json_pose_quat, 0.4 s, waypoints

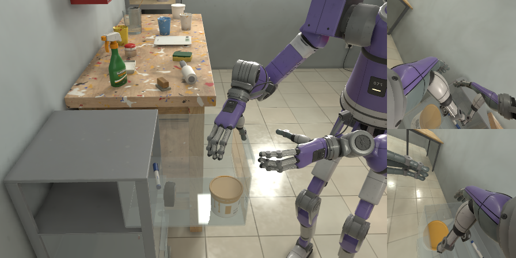R 515 -219 251, 7 14 -99, 99 10 9, 96, tips 15 -23 117, 21 117 117, 4 117 119, -12 118 115. L 485 -114 303, 23 -97 -10, -97 -23 -1, 96, tips 15 20 119, 21 -114 120, 4 -115 120, -13 -115 117. Camera 1116 205 780, -61 -58 -54, -69 72 0
{"right": {"position": [0.515, -0.219, 0.251], "rotation": [0.021, -0.668, -0.740, -0.078], "gripper": 0.096, "thumb": [0.015, -0.023, 0.117], "index": [0.021, 0.117, 0.117], "middle": [0.004, 0.117, 0.119], "ring": [-0.012, 0.118, 0.115]}, "left": {"position": [0.485, -0.114, 0.303], "rotation": [0.414, 0.578, -0.465, 0.527], "gripper": 0.096, "thumb": [0.015, 0.020, 0.119], "index": [0.021, -0.114, 0.120], "middle": [0.004, -0.115, 0.120], "ring": [-0.013, -0.115, 0.117]}}

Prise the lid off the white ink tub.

{"right": {"position": [0.519, -0.221, 0.250], "rotation": [0.035, -0.659, -0.748, -0.079], "middle": [0.004, 0.116, 0.118], "ring": [-0.012, 0.117, 0.115]}, "left": {"position": [0.475, -0.108, 0.291], "rotation": [0.422, 0.578, -0.467, 0.520], "thumb": [0.015, 0.020, 0.118], "index": [0.021, -0.113, 0.119]}}
